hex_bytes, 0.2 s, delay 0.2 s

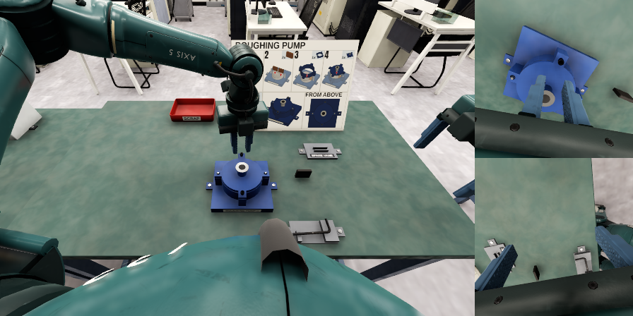R 397 292 237, 0 100 0, 0 0 -100, 110. L 10 364 356, 0 100 -2, 98 1 19, 24. Base. Head 10 49. Camera 487, 0 75 66, 100 0 0

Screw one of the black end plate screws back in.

8008008008008008000008338238B380B7F1313C72800800800800800
